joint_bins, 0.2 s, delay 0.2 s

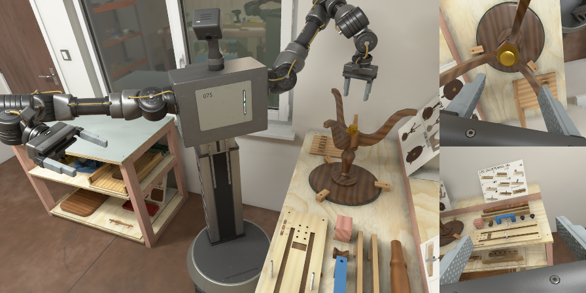R joints 49 100 -27 107 -35 50 -91, 446 -443 550, 50 80 -34, 84 -55 -3, 110. L joints 29 138 -21 136 -68 39 -123, 213 515 437, 0 0 -100, -91 -42 0, 70. Torso joints 776. Base. Camera 1100 -264 907, -83 19 -53, 28 96 -9

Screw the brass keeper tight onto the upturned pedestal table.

128 128 127 128 128 128 128 255 132 132 128 128 127 133 150 162 128 128 128 128
